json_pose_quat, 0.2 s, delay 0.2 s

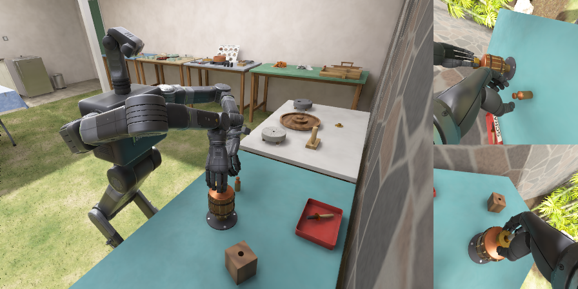R 440 -42 167, 0 0 -100, 41 -91 0, 40, tips 16 20 124, 21 74 126, 4 75 125, -12 68 122, -27 71 109. L 418 138 101, 45 -10 -89, 21 98 0, 40, tips 15 -19 124, 21 -74 125, 4 -75 125, -13 -75 122, -28 -77 109. Base. Camera 709 -621 688, -39 78 -49, 90 43 -2
{"right": {"position": [0.440, -0.042, 0.167], "rotation": [0.000, -0.978, -0.208, -0.002], "gripper": 0.040, "thumb": [0.016, 0.020, 0.124], "index": [0.021, 0.074, 0.126], "middle": [0.004, 0.075, 0.125], "ring": [-0.012, 0.068, 0.122], "little": [-0.027, 0.071, 0.109]}, "left": {"position": [0.418, 0.138, 0.101], "rotation": [0.238, 0.100, 0.966, -0.027], "gripper": 0.040, "thumb": [0.015, -0.019, 0.124], "index": [0.021, -0.074, 0.125], "middle": [0.004, -0.075, 0.125], "ring": [-0.013, -0.075, 0.122], "little": [-0.028, -0.077, 0.109]}, "base": [0.000, 0.000, 0.000]}

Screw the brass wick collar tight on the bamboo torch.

{"right": {"position": [0.438, -0.042, 0.168], "rotation": [0.000, -0.931, -0.365, -0.001], "gripper": 0.048, "thumb": [0.015, 0.013, 0.124], "index": [0.021, 0.080, 0.125], "middle": [0.004, 0.082, 0.125], "ring": [-0.012, 0.078, 0.122], "little": [-0.027, 0.079, 0.109]}, "left": {"gripper": 0.041, "ring": [-0.012, -0.075, 0.122]}}
